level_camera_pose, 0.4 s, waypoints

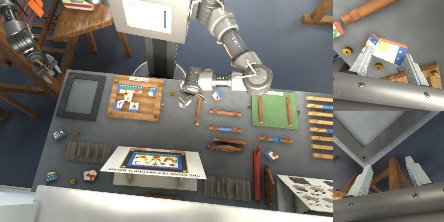R -591 1057 594, 0 100 0, -53 0 -85, 64. L 109 1089 466, -5 100 7, -69 1 -72, 60. Base. Camera 1179, 1 94 35, 100 -1 0
R352764399500600500447500415064 L527772367495600507431501428060 B500500500

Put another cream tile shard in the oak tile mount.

L487772365498600503455502411051
